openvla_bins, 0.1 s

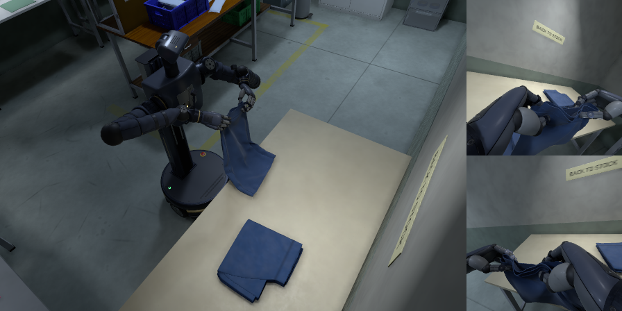R -32 -179 1486, 58 -3 81, 78 31 -54, 1, tips 14 44 122, 19 60 126, 3 58 125, -12 53 122, -27 55 109. L 38 -236 1544, -42 90 -9, -77 -31 55, 0, tips 16 -44 122, 20 -60 126, 4 -58 125, -12 -53 122, -28 -54 109. Base. Camera 2147, -7 -63 -77

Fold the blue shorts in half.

130 130 128 132 127 126 2 128 128 128 128 128 128 128 128 128 128 128 128 128 128 128 130 129 128 131 125 128 0 128 128 128 128 128 128 128 128 128 128 128 128 128 128 128 128 128 128
